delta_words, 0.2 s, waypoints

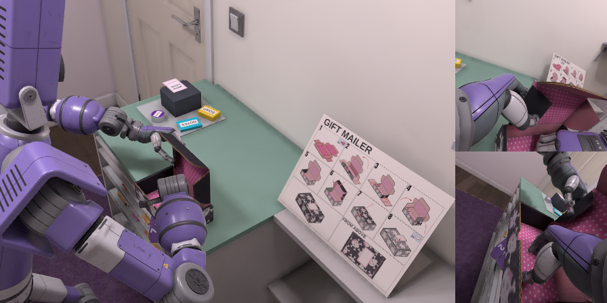R -152 1000 930, 7 100 2, -19 -1 98, 46, tips 15 17 124, 21 77 126, 4 77 126, -13 78 122. L -145 889 1050, 55 47 -69, -79 4 -61, 14, tips 15 -28 123, 21 -57 124, 4 -57 125, -13 -57 121. Base. Camera 1817, 0 64 77, 100 -1 0

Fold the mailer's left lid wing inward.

R right 1 down 13 near 4 tipnear 1 open 2t498499501i501500501m500500500r500500500 L right 1 away 1 tipaway 0 close 14t502481494i499512495m501510495r501502499 B500500500
